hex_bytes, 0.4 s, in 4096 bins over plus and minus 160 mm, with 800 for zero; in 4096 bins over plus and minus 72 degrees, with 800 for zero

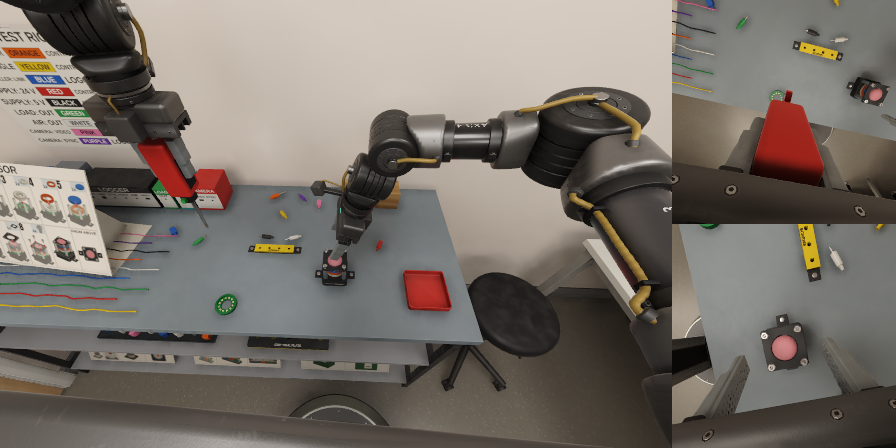R 0 498 370, -32 95 1, 3 0 100, 78. L -279 273 354, 0 100 -1, 100 0 -4, 42. Base. Camera 1519, 0 76 65, 100 0 0

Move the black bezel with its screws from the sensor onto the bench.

7E47EC8B37FF67D8004A78007FC803800800800B58800800800
